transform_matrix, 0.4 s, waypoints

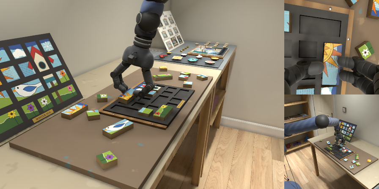R 565 -734 855, 23 -2 -97, 86 -47 21, 26, tips 0 -26 159, 15 20 159, -15 25 161. Base. Camera 594 104 1190, -8 -92 -38, -100 8 3
matrix: 0.458 0.859 0.227 0.565 0.885 -0.466 -0.020 -0.734 0.089 0.210 -0.974 0.855; gripper: 0.026; thumb: 0.000 -0.026 0.159; index: 0.015 0.020 0.159; middle: -0.015 0.025 0.161
base: 0.000 0.000 0.000

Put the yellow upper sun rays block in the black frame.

matrix: 0.458 0.859 0.230 0.564 0.882 -0.472 0.006 -0.731 0.114 0.200 -0.973 0.850; gripper: 0.011; thumb: 0.000 -0.022 0.156; middle: -0.015 0.018 0.158
